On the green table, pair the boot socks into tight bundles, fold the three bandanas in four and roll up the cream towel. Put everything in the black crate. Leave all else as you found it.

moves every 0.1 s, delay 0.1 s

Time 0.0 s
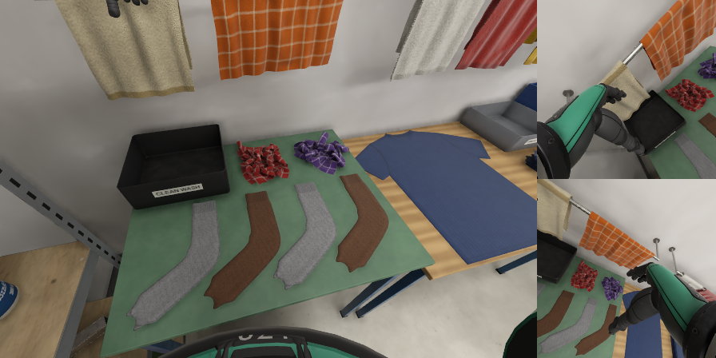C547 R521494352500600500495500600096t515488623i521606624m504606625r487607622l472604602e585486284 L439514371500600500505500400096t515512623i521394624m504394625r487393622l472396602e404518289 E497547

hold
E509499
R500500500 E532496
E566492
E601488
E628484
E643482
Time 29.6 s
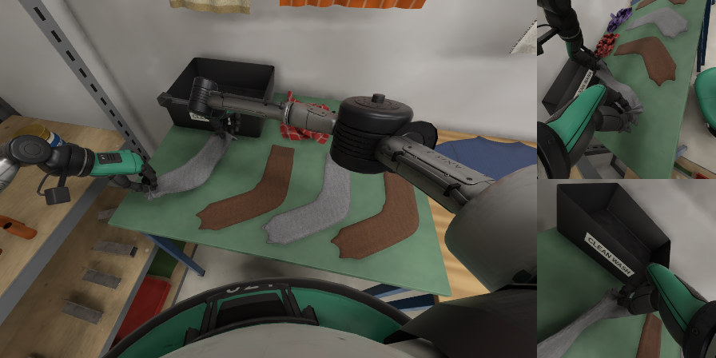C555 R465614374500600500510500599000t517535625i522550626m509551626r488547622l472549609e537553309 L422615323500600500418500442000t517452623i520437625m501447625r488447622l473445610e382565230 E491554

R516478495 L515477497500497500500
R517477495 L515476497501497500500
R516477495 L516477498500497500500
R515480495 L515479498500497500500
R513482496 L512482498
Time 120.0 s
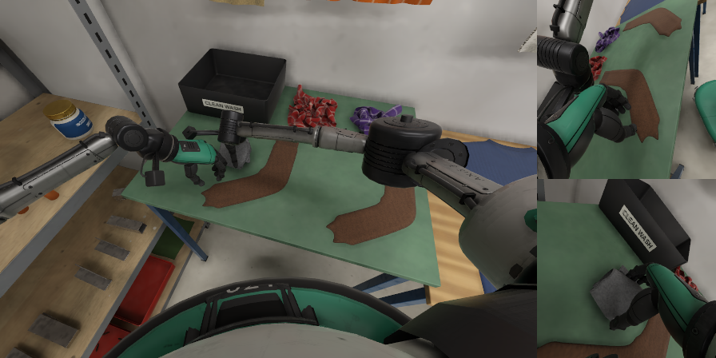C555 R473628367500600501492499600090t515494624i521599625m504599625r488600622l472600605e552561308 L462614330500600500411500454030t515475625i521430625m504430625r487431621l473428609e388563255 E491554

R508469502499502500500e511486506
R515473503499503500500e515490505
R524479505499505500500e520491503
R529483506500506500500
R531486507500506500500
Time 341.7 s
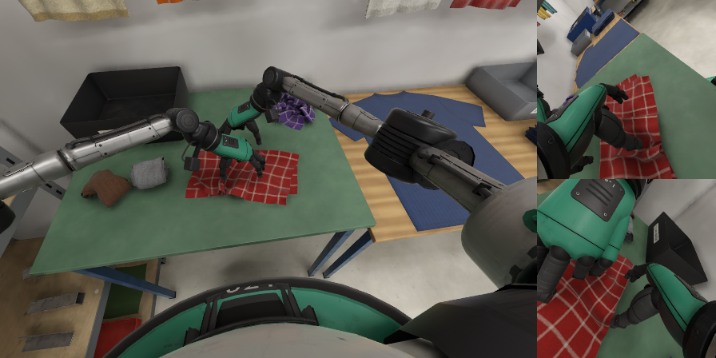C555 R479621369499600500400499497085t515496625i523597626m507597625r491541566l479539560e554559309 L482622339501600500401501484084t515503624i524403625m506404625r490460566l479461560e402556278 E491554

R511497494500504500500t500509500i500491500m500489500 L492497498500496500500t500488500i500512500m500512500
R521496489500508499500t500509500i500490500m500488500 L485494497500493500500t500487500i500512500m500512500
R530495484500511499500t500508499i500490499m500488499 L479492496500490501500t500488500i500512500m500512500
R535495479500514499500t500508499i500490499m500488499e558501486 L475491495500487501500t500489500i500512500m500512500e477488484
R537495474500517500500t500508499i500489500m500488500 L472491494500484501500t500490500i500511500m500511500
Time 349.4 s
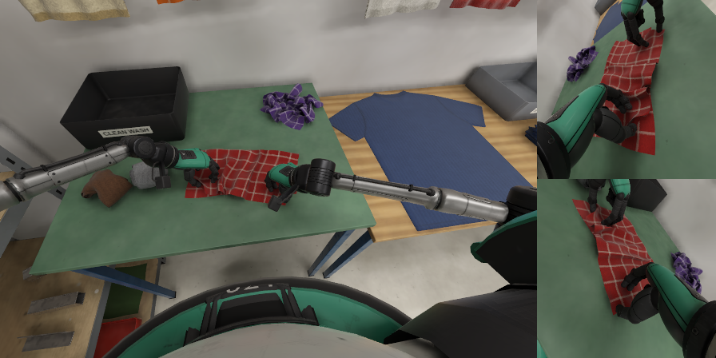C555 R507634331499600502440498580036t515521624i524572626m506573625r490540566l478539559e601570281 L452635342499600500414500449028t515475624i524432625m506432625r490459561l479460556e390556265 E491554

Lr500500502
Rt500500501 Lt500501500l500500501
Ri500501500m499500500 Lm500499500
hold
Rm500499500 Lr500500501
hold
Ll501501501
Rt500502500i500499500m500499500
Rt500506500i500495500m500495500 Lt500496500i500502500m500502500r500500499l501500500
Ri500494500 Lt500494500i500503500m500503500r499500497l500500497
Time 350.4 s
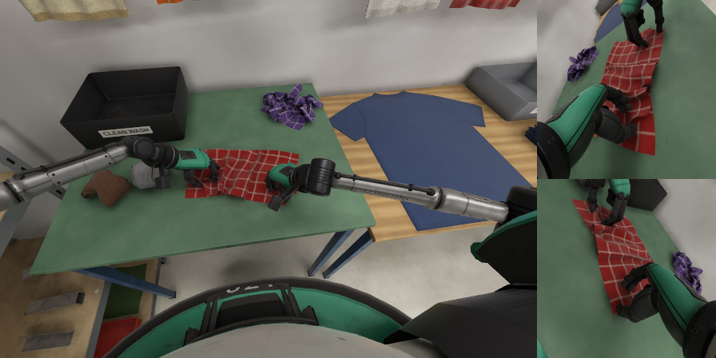C555 R507634331500600501440499580035t515522625i524572626m506572625r490540566l478539559e601570281 L452635342500600501414500449028t515475624i524432625m506431625r490459565l479461559e390556265 E491554

Rt500506500i500494500m500495500 L499503500t500495499
R500503500t500506500i500494500m500495500 Lt500495499i500503499m500503499r500500497
Rt500505500i500494500m500495500 Li500503499m500503499r500500497l501499498
Rt501505500i500494500m500495500 Ll501499498
Rt501506500i500494500m500495500 L499503499m500501500r500499497l501499498
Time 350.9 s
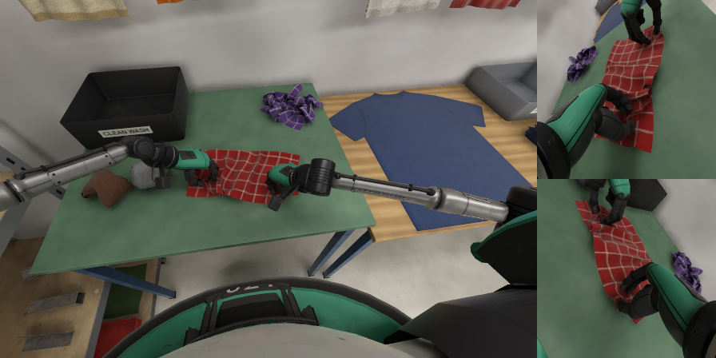C555 R507634331499600501440499580018t514530625i524563626m506564625r490540566l478539559e601570281 L452635342500600500414500449018t515468623i524436624m506436624r490459560l479460555e390556265 E491554

Rt501506500i500494500m500495500 Lt500498500m500501500l500499498
R501503500t500506500i500494500m500495500
Rt500506500i500493500m500495500 Li500502500r500499499
Rt500506500i500493500m500495500 L499504500
Rt500506500i500493499m500495500 Lt500498500
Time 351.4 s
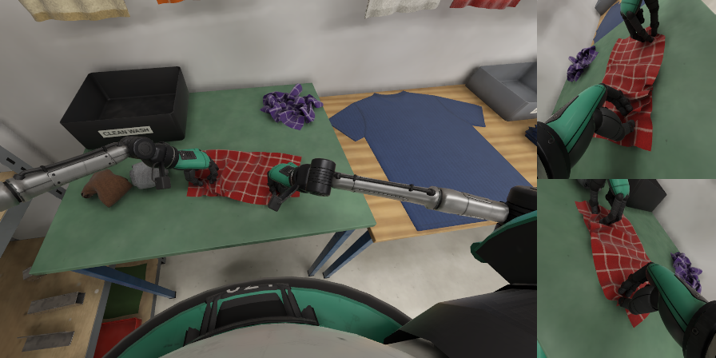C555 R507634331499600502440498580002t515538625i524555626m506556626r490540566l478539559e601570281 L452635342500600500414500449015t515467623i524437624m506437624r490458558l479459552e390556265 E491554

Rt500508499i499493498m500495500 Li499502500m500501500
Ri499494498m500494499 L499503499
Rt500504499i499496499m500497499 Lm500502500
Rt501509497i498494498m500495498r500500499 Li500502500
R501503499t501512496i497493498m500495497r500500497l501500497 Lt501498499
hold
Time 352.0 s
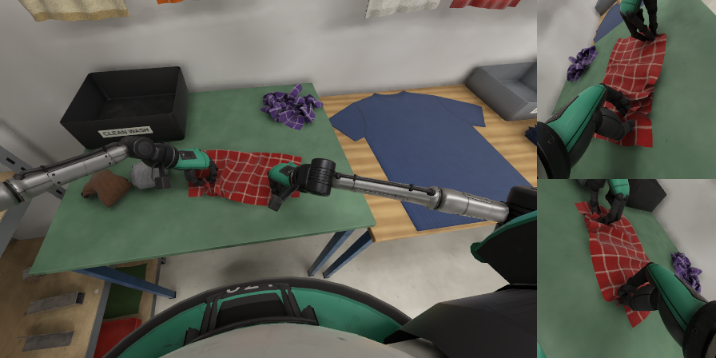C555 R507634331499600502440498580000t515539626i525551626m507554626r490540566l478539559e601570281 L452635342500600500414500449012t515466623i523439624m506439624r490458558l479459552e390556265 E491554

Rr500500497 Lt501498500m500501500
Rr500500497l501501497
hold
Rr500500497 Lt500499500i500502500m500501500
Rr500500497l500501498 L499504499
R500503500 Lt500499500
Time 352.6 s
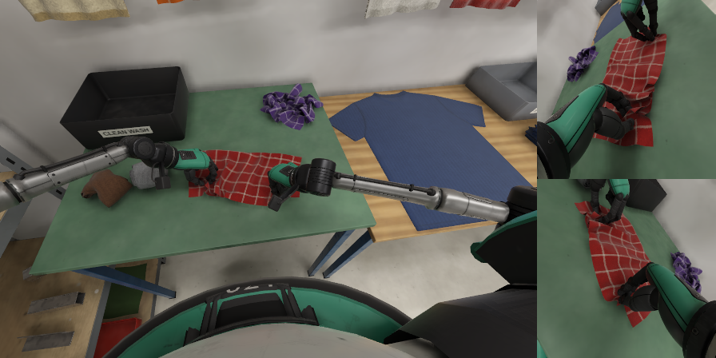C555 R507634331499600502440498580000t515539626i524551626m507554626r491540561l479540554e601570281 L452635342500600500414500449009t516464623i523440624m506440624r490458558l479459552e390556265 E491554

Rr499501498 Lm500501500
Rl500501499 L499503500t500498500
Rr499501499 Li500501500
Rr500502499 Lm500501500
Li500502500
Lt500498499m500501500
hold
L499504499i500502500m500501500
hold
L499503499
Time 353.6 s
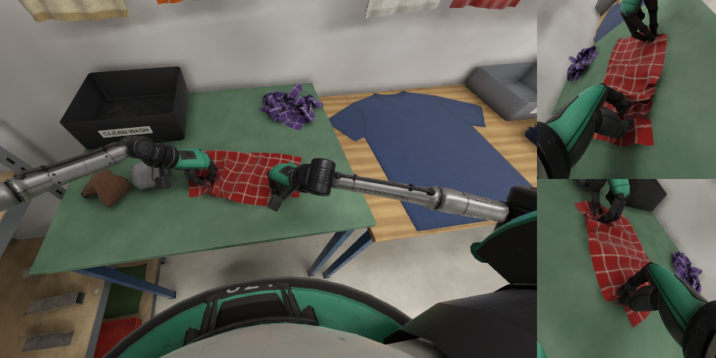C555 R507634331499600501440498580000t515539626i524551626m507554626r490543557l479541552e601570281 L452635342500600500414500449003t515461622i523443624m506443624r490458558l479459552e390556265 E491554

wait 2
R500500500 L499500500
R500496501 L498496500
R500491503 L498491501
R500486505 L499486501
R499483505m499495498 L499483501
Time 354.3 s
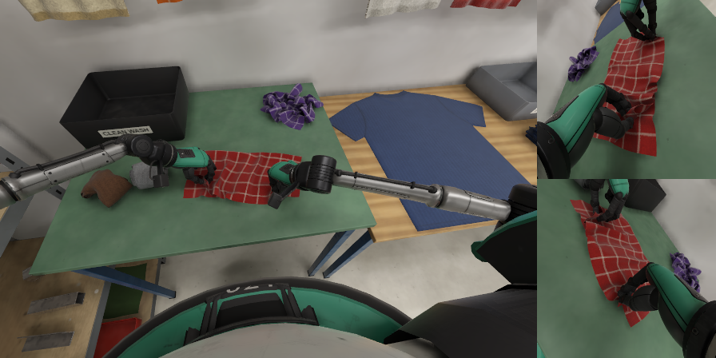C556 R507632331500600501440499580000t515541625i524549625m507553626r490543557l479541552e601569281 L451633342499600500414499449003t515461622i523444624m506443624r490458558l479459552e389556264 E491554

R499482505 L499482501
R499483505 L499483501
R499486504 L499486501
R499489503 L499489501
R500492502 L500492501
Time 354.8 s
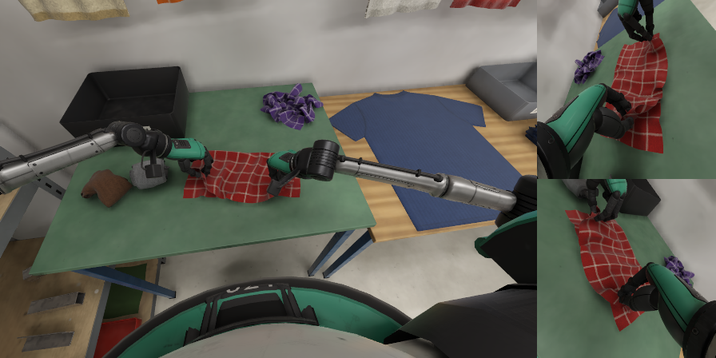C555 R507624334500600501440499580000t515541625i524549625m506553626r490543557l479541552e601567283 L451625342499600500414499449003t515461622i523444624m506443624r490458558l479459552e387553264 E491554

R500495501
L500498500
hold
hold
hold
R502495505500498500500 L500495500500499500500
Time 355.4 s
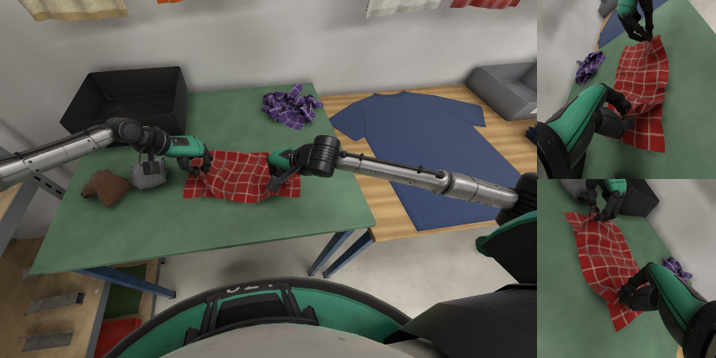C555 R507622334500600501440499580000t515541625i524549625m506553626r490543557l479541552e602566284 L451624343499600500414499449003t515461622i523444624m506443624r490458558l479459552e387552264 E491554

R504489510500496500500 L500488501500498500500
R507481516500494500500 L500480501500496500500
R508475518499492500500 L500475501500494500500
R510470520499491500500 L500470501500493500500
R511468520500492500500 L501467501500493499500e494485498
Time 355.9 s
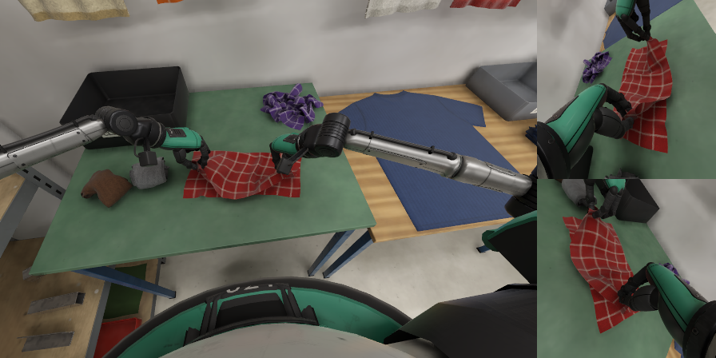C555 R509614341500600500433499574000t515541625i524549625m506553626r490543557l479541552e603562286 L451615343499600500418500443003t515461622i523444624m506443624r490458558l479459552e385549263 E491554

R512466518500493500500 L501464501500492499500
R514465515499493500500 L501463500500492500500
R515463510 L501463500500492500500t500499500
R516463504500498500500 L501462499500491500500
R512469500500499500500 L503469498499492500500t500502502i500502501m500502501r500502508l500502507
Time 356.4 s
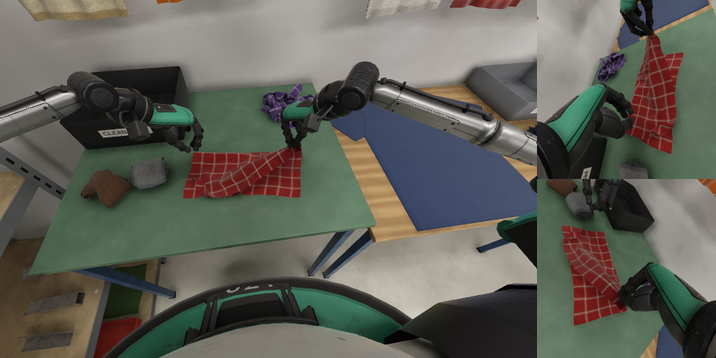C555 R516597348500600500425500567000t515541625i524549625m506553626r490543557l479541552e606553288 L451597343500600500426501432002t515461622i523444624m506443624r490458558l479459552e382542261 E491554

R507483499 L502483498t500502502
Lt500501502i500503501m500503501
Lt500498501i500505500m500504501
Lt500496500m500504500
Lt500495500m500504500
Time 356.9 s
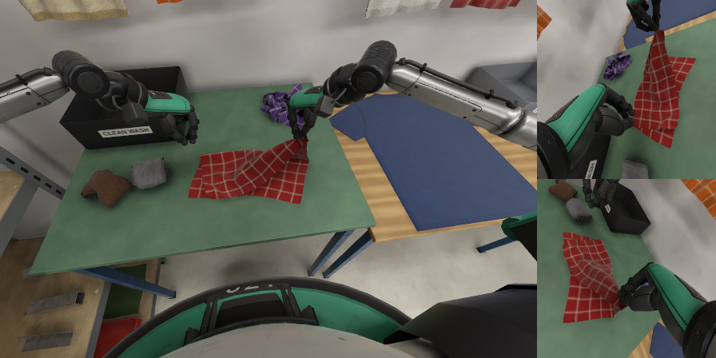C555 R519591348500600500425500566000t515541625i524549625m506553626r490543557l479541552e609550287 L452591343500600499430500428000t515461625i524448626m506447626r490460566l479461559e382540261 E491554

Lt500496499i499503499m500502499
Lt501492497i499504498m500503498r500500497l501499498
Lt500495498i499503499m500502499
Lr500500497l501500497
Lr500500497l500500498
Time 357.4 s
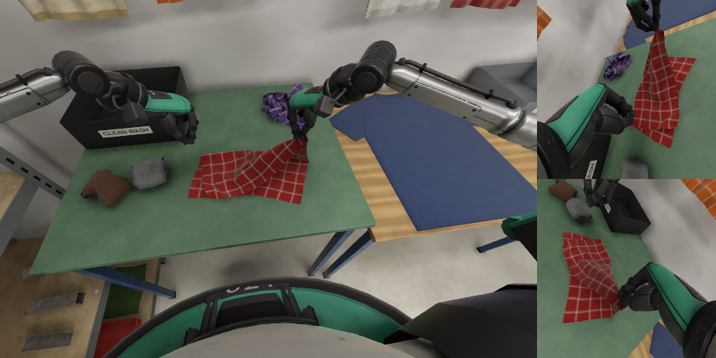C555 R519591348500600500425500566000t515541625i524549625m506553626r490543557l479541552e609550287 L452591343500600499430500428000t515458624i524449625m506449625r490460563l479460557e382540261 E491554

L501502499t500498499i500501499m500501499r500500498
L504507497500499500500t500506501i501493501m500493501r500500501l500500501
L507515495500498500500t500516501i502483501m500485501
L510524493501498500500t500520500i501479500m500480500r500500502l500501503
L511531492501498500500i499484500m500484500r500500502l500500502
L512535491500497500500i499492499r500500502l500500502
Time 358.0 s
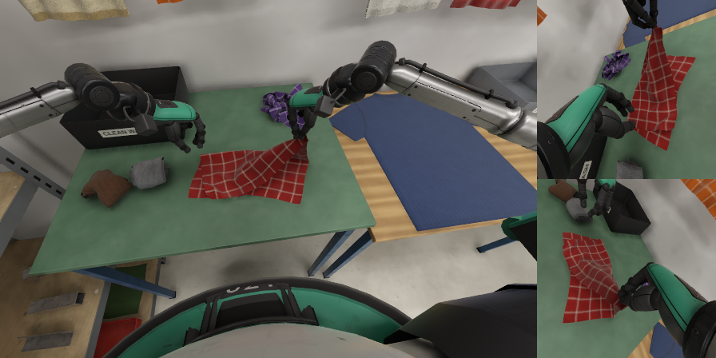C555 R519591348500600500425500566000t515541625i524549625m506553626r490543557l479541552e609550287 L454597341500600500432500427021t515471625i525435626m507436626r490460563l479461557e382542261 E491554

L512536492500496500500i499497500r500500502
L512538492500496500500m500499500
L510539494501496500500
L508539495501497500500
L506538496501497500500e507514502
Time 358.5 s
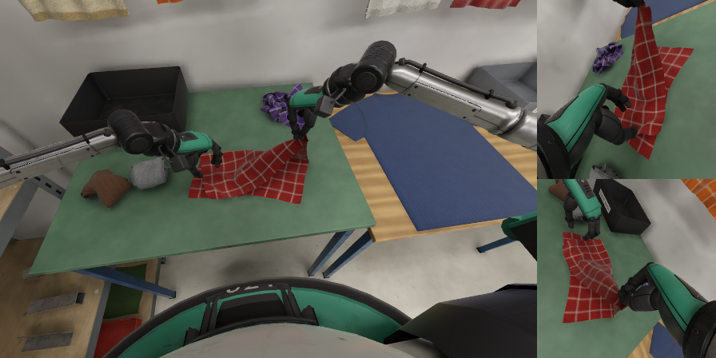C555 R519591348500600500425500566000t515541625i524549625m506553626r490543557l479541552e609550287 L460615337500600500436500423038t515479624i524427626m507427626r491460565l479461559e385549261 E491554

L504534497500497500500
L503529498500497500500
L502522498500497500500
L502514499
L501506500
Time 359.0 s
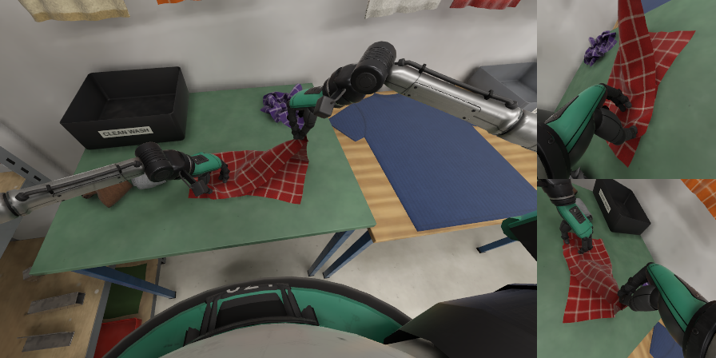C555 R519591348500600500425500566000t515541625i524549625m506553626r490543557l479541552e609550287 L462632336500600500440500420038t515479624i524427626m507427626r491460565l479461559e388556262 E491554

L500502500
hold
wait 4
L499500501
hold
hold
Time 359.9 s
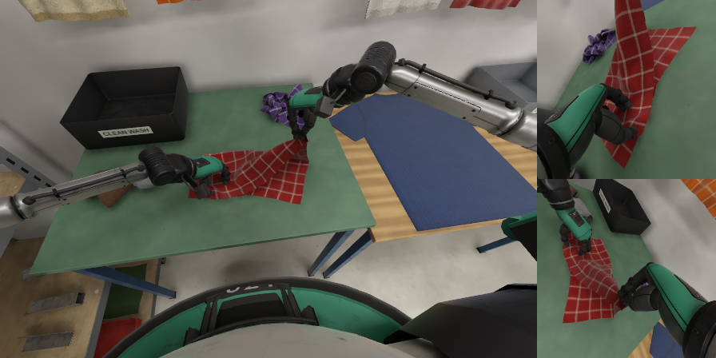C555 R519591348500600500425500566000t515541625i524549625m506553626r490543557l479541552e609550287 L462633336500600500441500419038t515479624i524427626m507427626r491460565l479461559e389557262 E491554

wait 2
L501501500
L500503500
L500504499
L500504499
L500504500
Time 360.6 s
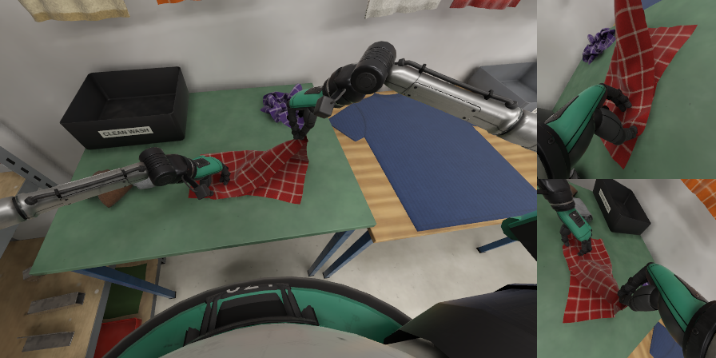C555 R519591348500600500425500566000t515541625i524549625m506553626r490543557l479541552e609550287 L462635336500600500441500419038t515479624i524427626m507427626r491460565l479461559e389558262 E491554

L500504500
L500505500
hold
Lt500500501i500499500
Lt501500501
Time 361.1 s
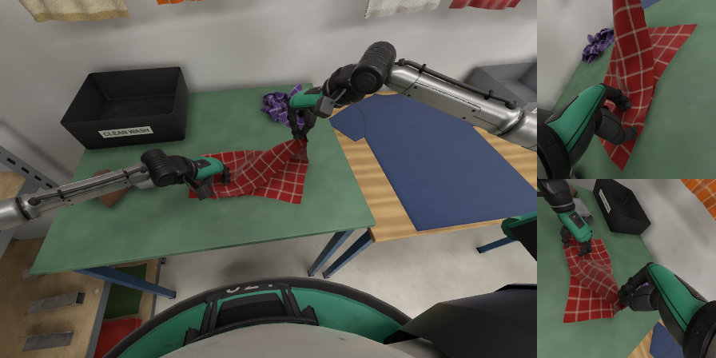C555 R519591348500600500425500566000t515541625i524549625m506553626r490543557l479541552e608550287 L463635337500600500441501420038t515480624i523428625m507427625r491460565l479461559e389558263 E491554

hold
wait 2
L498504499t501499500
L499504499499500501500
hold
hold
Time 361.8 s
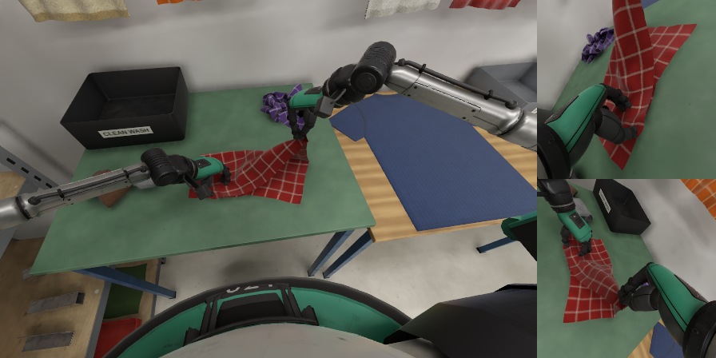C555 R519591348500600500425500566000t515541625i524549625m506553626r490543557l479541552e608550287 L463635337500600500441499420038t515480625i524427625m507427625r491460565l479461559e389558263 E491554

Li501499500
hold
Lt501499500m499499500
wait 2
Lt501495500i500503500m500504500
Li500504500
Lt500494500i500504500m501505500
Lt500495500i500504500m500505500
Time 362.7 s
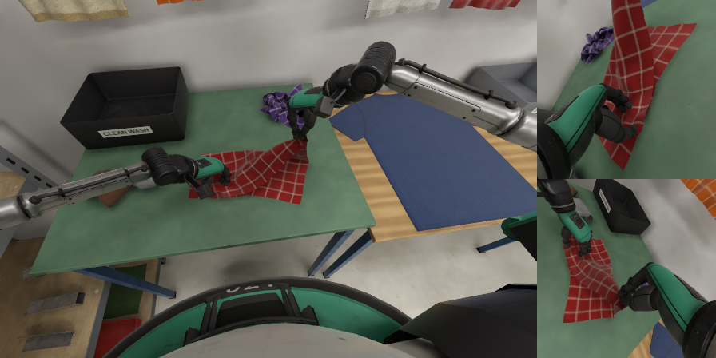C555 R519591348500600500425500566000t515541625i524549625m506553626r490543557l479541552e608550287 L463635336499600499441499420032t515477625i524429625m506430625r491460565l479461559e390558263 E491554

Lt500495500i500504500m500505500
Lt500495500i500504500m500505500
Lt500494500i500504500m500505500
Lt500494500i500504500m500505500
Lt501494499i500505500m500505500
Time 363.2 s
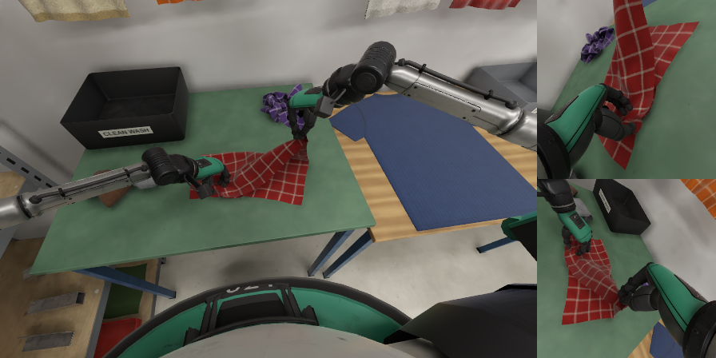C555 R519591348500600500425500566000t515541625i524549625m506553626r490543557l479541552e608550287 L463635336499600499441499420021t514472625i524435625m506437625r491460565l479461559e390558263 E491554

Lt501493499i500505500m500505500
Li500505500m500505500
Li500505500m500505500
Lt500496500i500505500m500505500
Lt500496500i500505500m500505500
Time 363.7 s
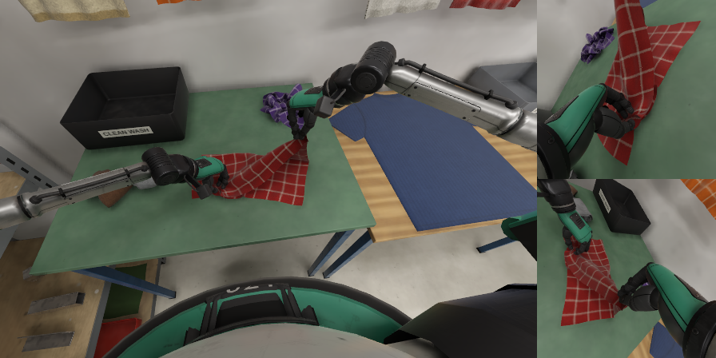C555 R519591348500600500425500566000t515541625i524549625m506553626r490543557l479541552e608550287 L463635336499600499441499420007t515466624i524442625m506445626r491460565l479461559e390558263 E491554

Lt500495500i499505500m500506500
Lt500495500i499506500m500506500
Lt500494500i500506500m500505500
L498504500t500499499i500506498m500504499
Lt500492498m500505498
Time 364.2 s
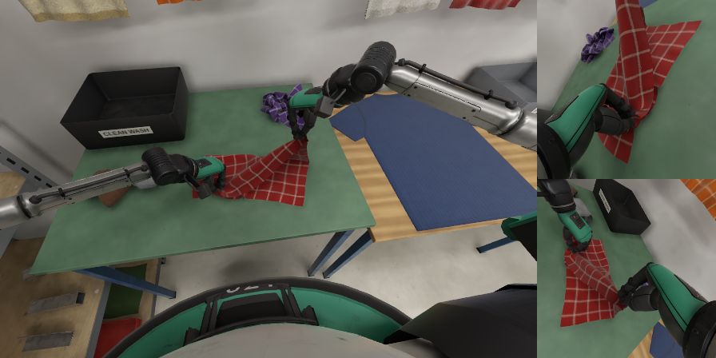C555 R519591348500600500425500566000t515541625i524549625m506553626r490543557l479541552e608550287 L463635337499600499441499420000t515464626i524449626m507450627r491460565l479461559e390558263 E491554

Lt501486496i498504498m499507496r500499498l500500498
L498504499r500500497l501500497
Lt501485496
Li499503499r499500497l501499497
Lr499500497
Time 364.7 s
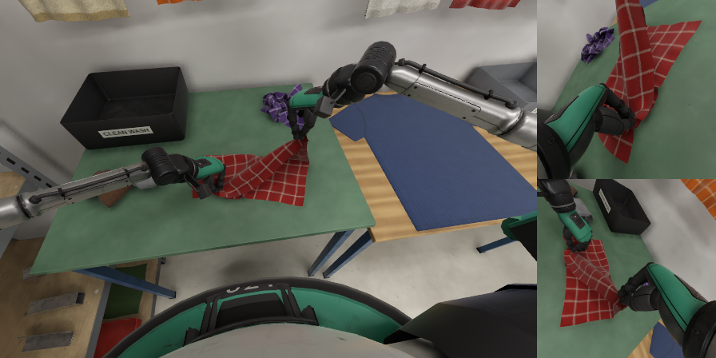C555 R519591348500600500425500566000t515541625i524549625m506553626r490543557l479541552e608550287 L463635337499600499441499420000t515464626i523452625m506451626r491460563l479461557e390558263 E491554

Ll500500498
Lr500499497l500500498
Ll500500498
Lr500499497l500499498
Lr500499498l500499498
Lr500499498
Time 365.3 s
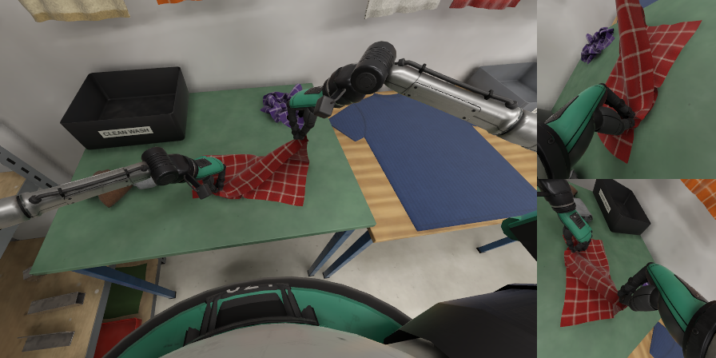C555 R519591348500600500425500566000t515541625i524549625m506553626r490543557l479541552e608550287 L463635337499600499441499420000t515464626i523452625m506450626r490459558l478459553e389558263 E491554

Lr500499499l500499499
Lr500499499l500499499
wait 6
L498500500
L498496501
L498489502
L498483503
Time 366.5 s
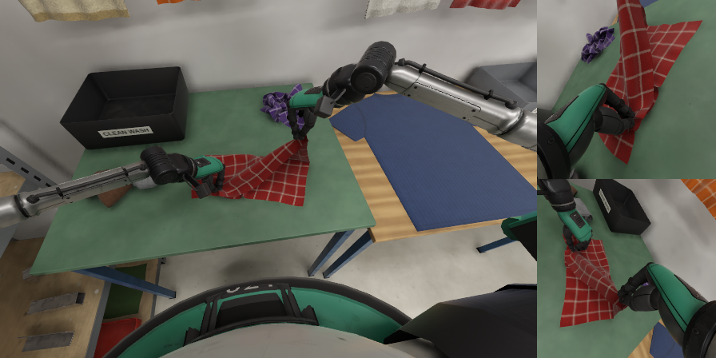C555 R519591348500600500425500566000t515541625i524549625m506553626r490543557l479541552e609550287 L462634336499600499441499420000t515464626i523451625m506450626r490457556l478458551e389558263 E491554

L498479503
L498478503
L498480503
L498483502
L498487502
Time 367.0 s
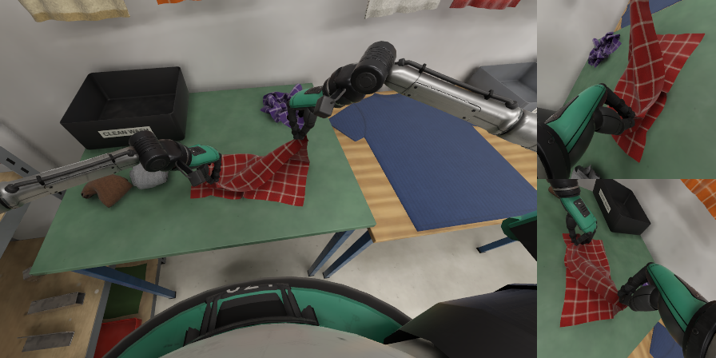C555 R519591348500600500425500566000t515541625i524549625m506553626r490543557l479541552e608550287 L461624338499600499441499420000t515464626i523451625m506450626r490457556l478458551e387554263 E491554

L499491501499500500500
L500495501
L500497500
hold
hold
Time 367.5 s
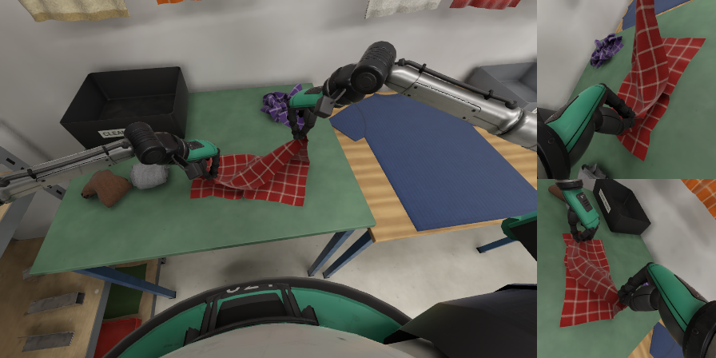C555 R519591348500600500425500566000t515541625i524549625m506553626r490543557l479541552e608550287 L461621338499600498441498420000t515464626i523451625m506450626r490457556l478458551e387552263 E491554

L500500500
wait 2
L500494500
R500499500 L499486500501499500500
R501498499 L498477500501498500500
R502497499 L498472499500498500500
R503495499 L499467499500497500500
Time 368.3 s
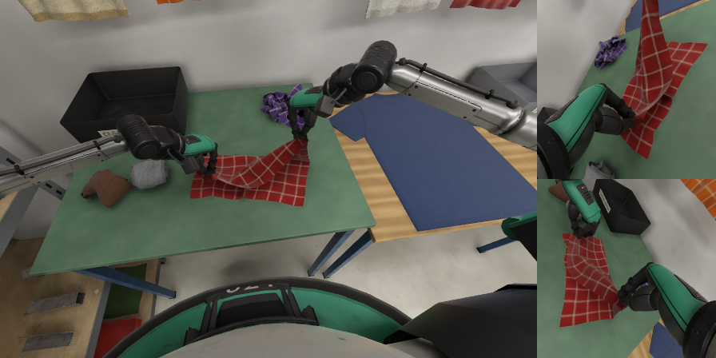C555 R519591348500600500425500566000t515541625i524549625m506553626r490543557l479541552e609550287 L460615338499600499442499418000t515464626i523451625m506450626r490457556l478458551e386551262 E491554

R504494499 L499464499
R505492499 L499463498500498500500e494484499
R505491499 L500462498500498499500
R506490499 L500463498500497499500
R507489498 L499463498500497500500
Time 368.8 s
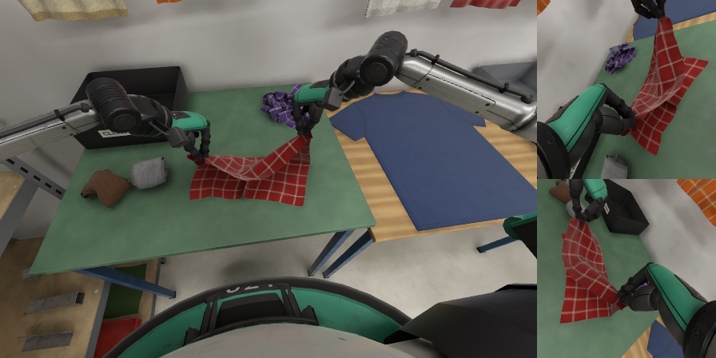C556 R521587347500600500425500566000t515541625i524549625m506553626r490543557l479541552e610548286 L460596338500600500446500416000t515464626i523451625m506450626r490457556l478458551e383544261 E491554

R508487498 L500463498
R509485497 L501464497500498500500
R512480496 L505464496
R514475495500501500500 L509465495500498500500
R516471493 L513468493
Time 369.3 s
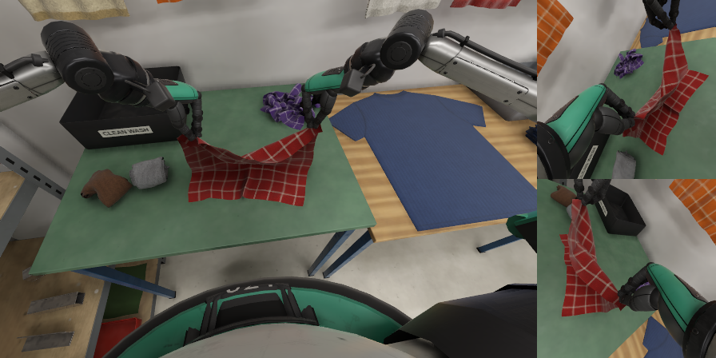C556 R526579346500600500425500566000t515541625i524549625m506553626r490543557l479541552e613544283 L461578336500600500449500414000t515464626i523451625m506450626r490457556l478458551e382538261 E491554

R517470492500502500500 L516470492500499500500e506487511
R518469492 L518473491500499500500
R519469491 L519474491
R519471490499501500500 L519475490500499500500
R520471489 L520474489
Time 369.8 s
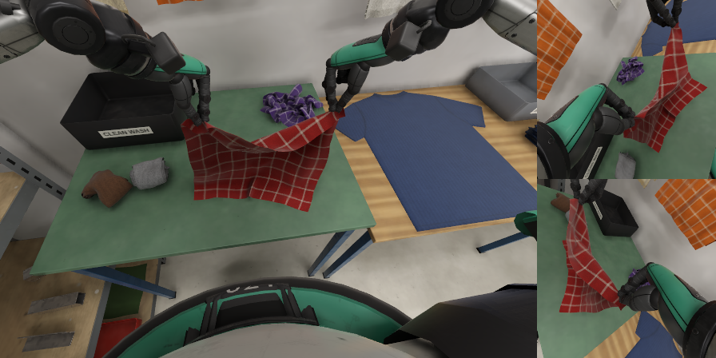C555 R535564342500600501427499568000t515541625i524549625m506553626r490543557l479541552e618537277 L469564332500600501451501413000t515464626i523451625m506450626r490457556l478458551e385533267 E491554

R521472487 L520474487
R522474485 L520475485
R522475483 L521475483
R521477482 L521477482
R520480483 L520480483
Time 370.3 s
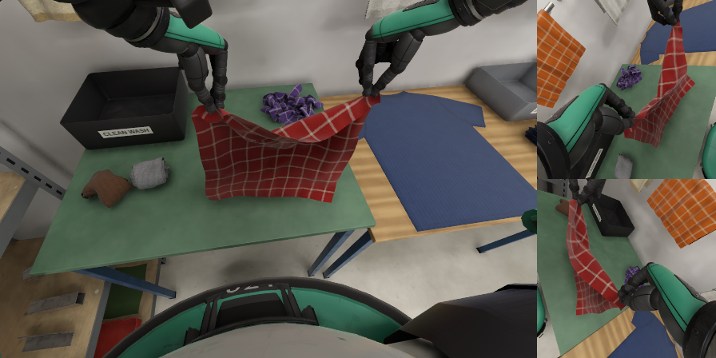C555 R546551335500600500427500568000t515541625i524549625m506553626r490543557l479541552e624529267 L480551325500600501451501413000t515464626i523451625m506450626r490457556l478458551e390528274 E491554

R518483485 L517484484e511486510
R513487488 L514488487
R509492491 L509492491
R505495495 L505495496
hold
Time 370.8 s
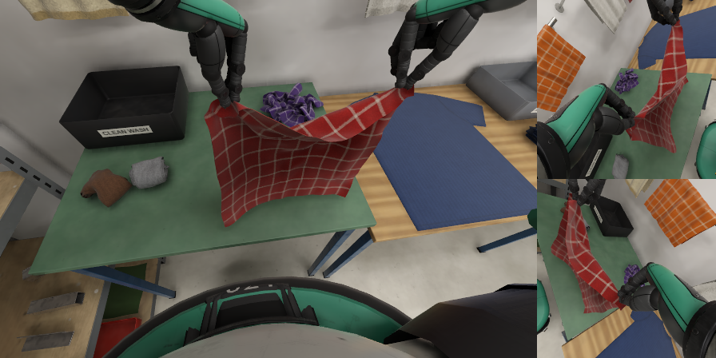C556 R553544328500600500427500568000t515541625i524549625m506553626r490543557l479541552e626523256 L487544319500600501451501413000t515464626i523451625m506450626r490457556l478458551e394522278 E491554

hold
hold
hold
R500500500
hold
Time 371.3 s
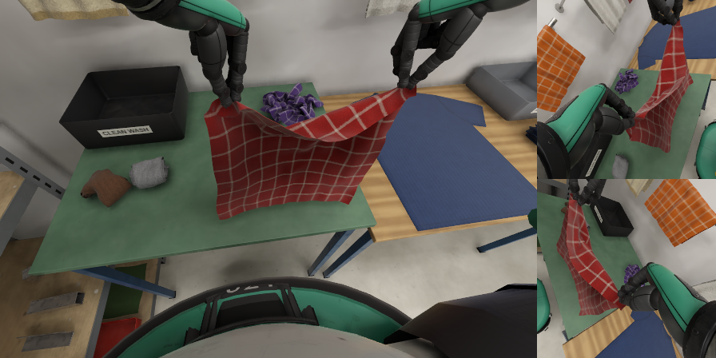C556 R553543328500600500427500568000t515541625i524549625m506553626r490543557l479541552e626523255 L487544319500600500451500413000t515464626i523451625m506450626r490457556l478458551e395521278 E491554

hold
hold
hold
R500500501
hold
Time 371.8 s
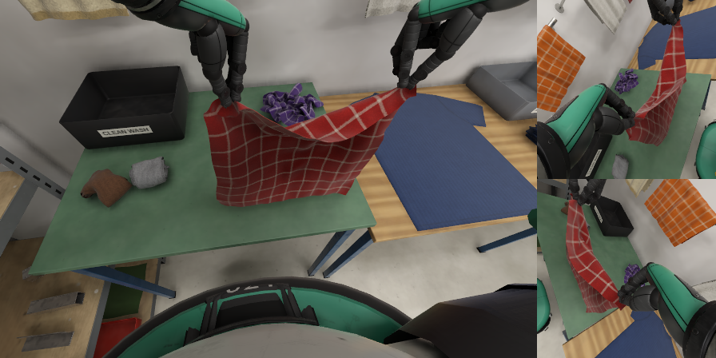C556 R553544328500600500427500568000t515541625i524549625m506553626r490543557l479541552e626523255 L487544319500600500451500413000t515464626i523451625m506450626r490457556l478458551e395522278 E491554

hold
hold
hold
hold
hold
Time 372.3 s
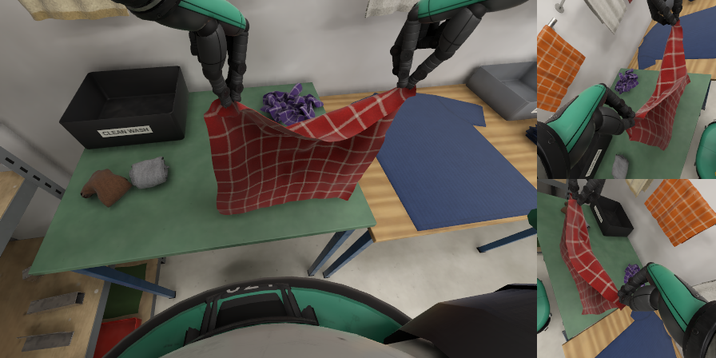C556 R553544329500600500427500568000t515541625i524549625m506553626r490543557l479541552e626523256 L487544319500600500451500413000t515464626i523451625m506450626r490457556l478458551e395522278 E491554

hold
hold
hold
hold
hold
